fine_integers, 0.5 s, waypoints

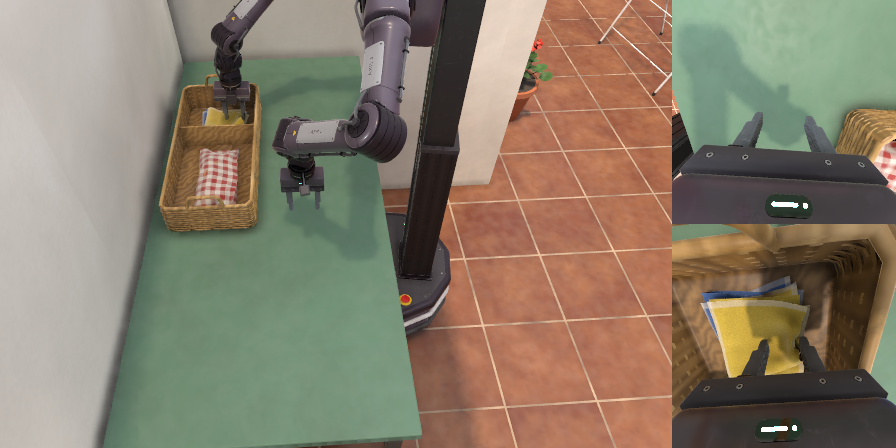R 550 -103 49, 5 1 -100, -98 -17 -5, 43. L 258 314 97, 0 0 -100, 99 14 0, 60. Base. Camera 79 1256 1149, 6 -64 -76, -100 -10 0
55006,-10316,4893,-23714,20037,-494,4331,25812,31369,9654,20566,23744,-26,5996,0,0,0

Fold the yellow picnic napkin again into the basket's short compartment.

55063,-10307,6098,-23605,19936,-727,4331,25810,31381,9649,20569,23738,-9,5996,-4,3,0
